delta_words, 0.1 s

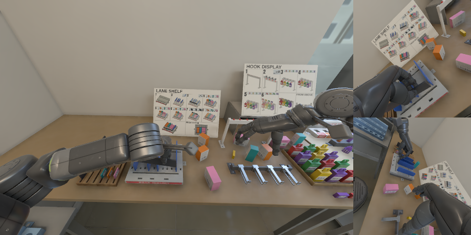R 289 318 293, 0 100 0, -89 0 45, 96, tips 15 -12 123, 21 106 124, 4 106 125, -13 107 122, -28 104 102. L -37 384 286, 0 100 0, -12 0 -99, 0, tips 13 -38 124, 25 -52 125, 4 -53 125, -10 -43 56, -22 -42 51. Base. Head -18 31. Camera 529, 1 56 83, 100 -1 0

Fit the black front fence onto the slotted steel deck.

R left 1 up 1 tipaway 0 L left 1 tipaway 0t500472486i496511495m501515491r500500500l501501500 B488470545
